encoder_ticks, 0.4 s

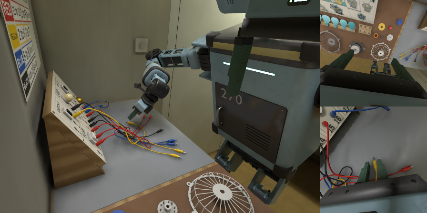R joints 82 73 -94 141 28 -98 120, 359 -385 50, 42 -46 -78, -74 -67 0, 22. L joints 148 47 -98 109 122 -101 63, 398 220 370, 0 0 -100, 0 -100 0, 110. Torso joints 464. Base. Camera 621 319 441, -47 -79 -41, -87 48 7
2977,2882,984,3654,2368,937,3417,22,3734,2581,931,3284,3434,901,2765,110,464,0,0,2048

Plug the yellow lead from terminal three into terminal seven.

2958,2876,976,3640,2347,950,3426,22,3734,2581,931,3284,3434,901,2765,110,464,0,0,2048
